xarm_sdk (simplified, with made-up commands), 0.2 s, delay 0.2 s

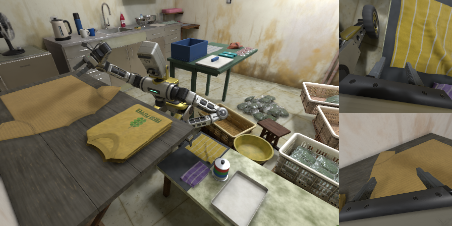R 515 -226 640, 81 -35 -46, -39 -92 1, 110. L 135 322 52, -28 7 -96, 22 97 0, 55. Base. Camera 1018 773 1003, -68 -47 -56, -56 83 -2
right.set_servo_cartesian([514.6, -226.0, 640.2, 178.6, -62.4, -21.9])
right.set_gripper_position(850)
left.set_servo_cartesian([135.5, 321.9, 52.3, 179.7, -17.1, 167.1])
left.set_gripper_position(424)
base.move(0.0, 0.0, 0.0)

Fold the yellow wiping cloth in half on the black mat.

right.set_servo_cartesian([514.4, -226.2, 640.5, 178.6, -62.4, -21.9])
left.set_servo_cartesian([135.7, 321.3, 47.8, 179.9, -17.0, 167.1])
